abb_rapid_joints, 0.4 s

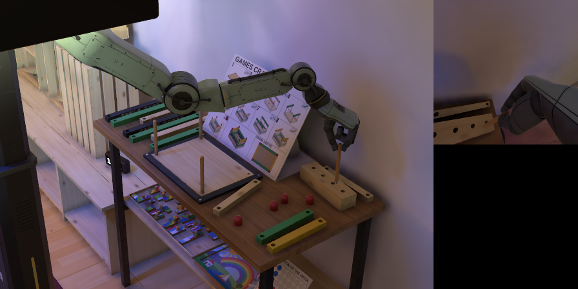R joints 31 47 55 -10 -66 17, 755 -417 203, 1 -1 -100, 69 -72 2, 0, tips 19 42 148, 22 67 150, 8 54 76, -13 51 68. Torso joints 745. Base. Camera -605 -1615 1289, 51 68 -52, 80 -60 0
MoveAbsJ [30.6,47.1,54.9,-10.4,-65.5,16.9], vmax, fine, tool0;
g_MoveTo 0.0;
Set_thumb [19.4,42.3,148.3];
Set_index [22.3,67.4,150.3];
Set_middle [8.3,53.7,76.3];
Set_ring [-13.5,51.3,67.7];
Set_torso [744.8];
Set_base [0.0,0.0,0.0];

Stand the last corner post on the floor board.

MoveAbsJ [26.4,36.1,76.5,-12.2,-77.1,18.6], vmax, fine, tool0;
Set_thumb [20.5,53.5,144.4];
Set_index [23.9,55.3,146.0];
Set_middle [8.3,53.7,76.2];
Set_ring [-13.5,51.4,67.6];
